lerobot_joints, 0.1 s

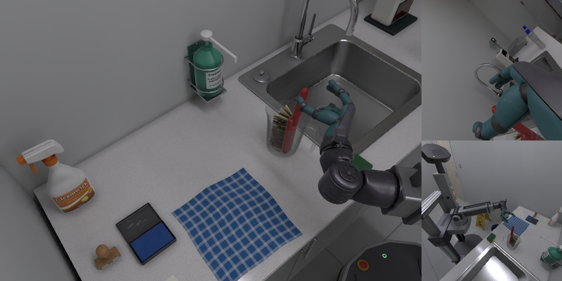R joints -2 100 29 89 92 -9, 583 -204 324, 61 -79 2, -79 -61 -2, 77, tips 15 0 122, 24 93 122, 6 93 123, -9 30 77, -18 32 68. Torso joints 626. Camera 739 406 923, 10 -60 -80, -99 -12 -3
{"j1.pos": -2.5, "j2.pos": 100.3, "j3.pos": 28.6, "j4.pos": 89.3, "j5.pos": 91.7, "j6.pos": -8.8, "grip.pos": 83, "thumb_x.pos": 15.2, "thumb_y.pos": 0.2, "thumb_z.pos": 122.2, "index_x.pos": 23.9, "index_y.pos": 92.5, "index_z.pos": 122.1, "middle_x.pos": 6.0, "middle_y.pos": 92.7, "middle_z.pos": 122.8, "ring_x.pos": -8.5, "ring_y.pos": 30.4, "ring_z.pos": 77.0, "little_x.pos": -17.8, "little_y.pos": 31.9, "little_z.pos": 68.4, "t1.pos": 625.9}

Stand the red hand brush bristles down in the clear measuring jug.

{"j1.pos": -4.1, "j2.pos": 102.8, "j3.pos": 37.5, "j4.pos": 88.5, "j5.pos": 93.2, "j6.pos": -11.2, "grip.pos": 100, "thumb_x.pos": 15.2, "thumb_y.pos": -9.9, "thumb_z.pos": 122.2, "index_x.pos": 23.9, "index_y.pos": 102.0, "index_z.pos": 119.5, "middle_x.pos": 6.0, "middle_y.pos": 103.6, "middle_z.pos": 122.8, "ring_x.pos": -8.5, "ring_y.pos": 30.7, "ring_z.pos": 77.4, "little_x.pos": -17.7, "little_y.pos": 32.7, "little_z.pos": 70.0, "t1.pos": 625.8}
